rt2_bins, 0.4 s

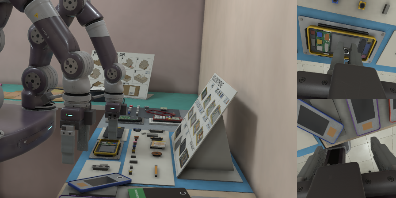R 354 -224 123, 0 0 -100, 0 -100 0, 94. L 343 173 57, 0 -1 -100, 17 -99 1, 14. Base. Camera 694 -1142 455, -17 97 -19, 98 18 5

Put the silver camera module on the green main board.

0 128 128 128 128 128 128 0 101 165 117 128 128 128 224 128 128 128
